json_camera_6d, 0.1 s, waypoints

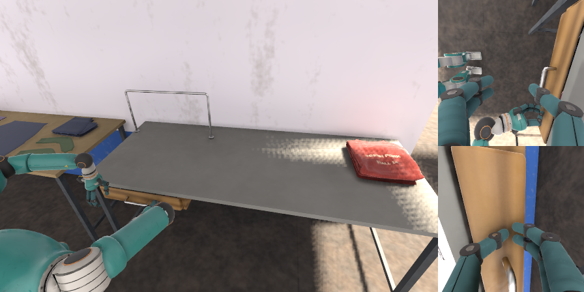R -340 336 1294, 25 -20 95, -3 98 21, 5, tips 0 -12 146, 12 10 146, -12 10 146. L -581 259 1136, 5 83 55, 24 -55 80, 59, tips 0 39 145, 12 -37 146, -12 -37 147. Base. Camera 1683, -6 -83 -55
{"right": {"position": [-0.340, 0.336, 1.294], "rotation": [0.969, 0.079, -0.234, -0.028, 0.976, 0.214], "gripper": 0.005, "thumb": [0.000, -0.012, 0.146], "index": [0.012, 0.010, 0.146], "middle": [-0.012, 0.010, 0.146]}, "left": {"position": [-0.581, 0.259, 1.136], "rotation": [-0.970, -0.093, 0.224, 0.238, -0.549, 0.801], "gripper": 0.059, "thumb": [0.000, 0.039, 0.145], "index": [0.012, -0.037, 0.146], "middle": [-0.012, -0.037, 0.147]}, "base": [0.000, 0.000, 0.000]}

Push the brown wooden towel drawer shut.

{"right": {"position": [-0.338, 0.334, 1.297], "rotation": [0.969, 0.085, -0.230, -0.038, 0.978, 0.203], "gripper": 0.008, "thumb": [0.000, -0.015, 0.147], "index": [0.012, 0.010, 0.146], "middle": [-0.012, 0.010, 0.146]}, "left": {"position": [-0.580, 0.259, 1.136], "rotation": [-0.970, -0.086, 0.229, 0.238, -0.549, 0.801], "gripper": 0.060, "thumb": [0.000, 0.039, 0.145], "index": [0.012, -0.037, 0.146], "middle": [-0.012, -0.038, 0.147]}, "base": [0.001, 0.000, 0.000]}
